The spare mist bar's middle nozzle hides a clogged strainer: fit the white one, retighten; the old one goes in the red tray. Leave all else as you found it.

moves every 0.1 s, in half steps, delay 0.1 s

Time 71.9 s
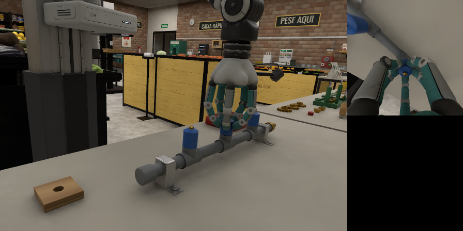C515 R530538379500600500412500452024t500481647i519494646m512517647r488517646l480493646e467421439

R496500501500606500500
R496500501500606500500
R495500503500606500500
R497500503500578500500
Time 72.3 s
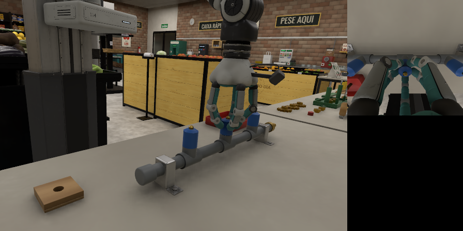C515 R530538379500600500404500529024t500481647i519494646m512517647r488517646l480493646e467421439

R497500503500534500500m488481487l518508489
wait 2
R497498503t500512494i487506493m492487492r508486492l513505493
R497496503t500503498i496502498m497496498r502496498l504502498
Rt500499500i501500500m500501500r499500500l499500500
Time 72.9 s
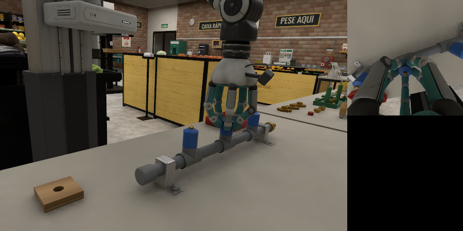C515 R530538379500600500415500552025t500481647i519494646m512517647r488517646l480494646e467421439

R497498503500500500500
Rm500501500r500501500
R498498501500492500500t500500499i500500499r499501499l500500499
R498498501500456500500t500497499i503500499m502502499r498503499l497499499
R498498501500416500500t500492499i507498499m505506499r496505500l492498500
